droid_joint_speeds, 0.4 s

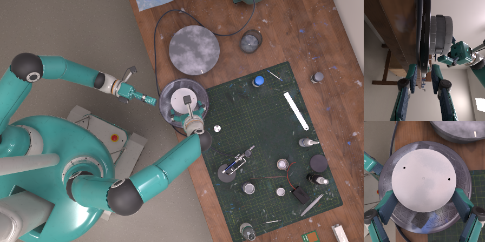R joints 36 16 100 24 50 83, 477 -400 57, 41 39 -82, 69 -72 0, 92. L joints -26 69 101 117 65 98, 447 -267 11, 7 -100 0, 0 0 100, 25. Torso joints 364. Camera 352 -440 1149, 7 3 -100, 43 -90 0

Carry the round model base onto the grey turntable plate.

[0.00, 0.00, 0.00, 0.00, 0.00, 0.00, 0.12, -0.07, 0.04, -0.09, 0.05, -0.04, 0.05, 0.78, 0.000]
